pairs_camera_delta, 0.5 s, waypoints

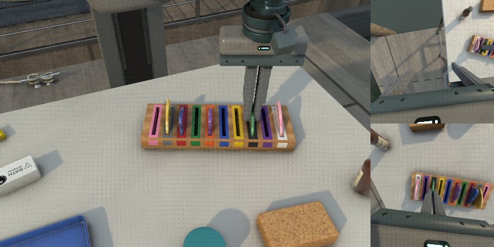R 124 -21 619, 4 72 69, -100 -1 6, 5. L 412 -240 569, 3 72 70, -95 25 -21, 128. Camera 1307, -3 -72 -70

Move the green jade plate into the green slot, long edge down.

R: position x=-6 y=-34 z=-32 rotation rx=+0.0 ry=+0.1 rz=-0.1 grip=-5 | L: rotation rx=+0.0 ry=+0.0 rz=-0.1
